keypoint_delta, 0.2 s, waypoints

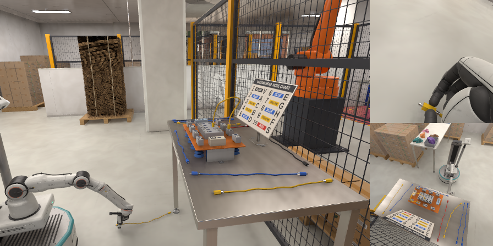R -573 1333 1529, -22 97 -7, -30 0 95, 0, tips 25 52 153, 26 81 155, 9 63 94, -14 59 84, -30 57 76. Base. Camera 1368, 0 28 96, 100 1 0

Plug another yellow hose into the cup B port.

R499456505499500495496500503t501508497i501493497m500500498r500500499l500501498 B500500500
